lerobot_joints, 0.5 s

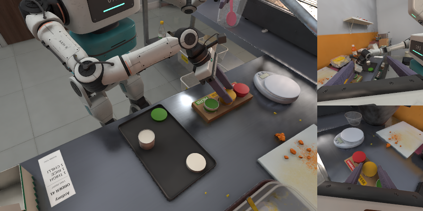R joints 75 6 -70 77 -136 70 40, 641 91 64, 60 32 -73, 47 -88 0, 57. L joints 25 55 12 113 -50 75 -37, 407 201 292, 22 -97 -12, -98 -22 3, 128. Torso joints 353. Base. Camera 804 -455 580, -44 48 -76, 73 69 1
{"right_j1.pos": 74.6, "right_j2.pos": 5.6, "right_j3.pos": -70.1, "right_j4.pos": 77.2, "right_j5.pos": -136.5, "right_j6.pos": 69.7, "right_j7.pos": 39.8, "right_grip.pos": 45, "left_j1.pos": 24.9, "left_j2.pos": 54.7, "left_j3.pos": 11.7, "left_j4.pos": 112.6, "left_j5.pos": -49.6, "left_j6.pos": 75.1, "left_j7.pos": -36.8, "left_grip.pos": 100, "t1.pos": 353.2, "forward.pos": 0.0, "left.pos": 0.0, "turn_left.pos": 0.0}

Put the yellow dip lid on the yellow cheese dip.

{"right_j1.pos": 76.1, "right_j2.pos": 3.6, "right_j3.pos": -69.5, "right_j4.pos": 72.7, "right_j5.pos": -132.5, "right_j6.pos": 72.0, "right_j7.pos": 36.8, "right_grip.pos": 53, "left_j1.pos": 25.0, "left_j2.pos": 54.7, "left_j3.pos": 11.6, "left_j4.pos": 112.6, "left_j5.pos": -49.6, "left_j6.pos": 75.1, "left_j7.pos": -36.8, "left_grip.pos": 100, "t1.pos": 353.1, "forward.pos": 0.2, "left.pos": 0.0, "turn_left.pos": 0.0}
